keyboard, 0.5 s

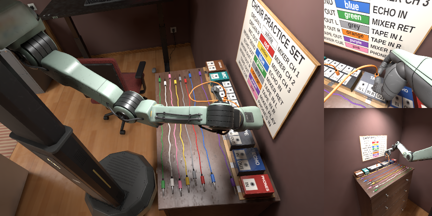R 228 642 455, -1 90 44, 100 -1 4, 0, tips 21 42 130, 24 68 131, 8 54 76, -13 52 67. Base. Camera 797, -9 76 65, 99 12 0

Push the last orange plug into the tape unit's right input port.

> d1 f39 w11 i7 j1
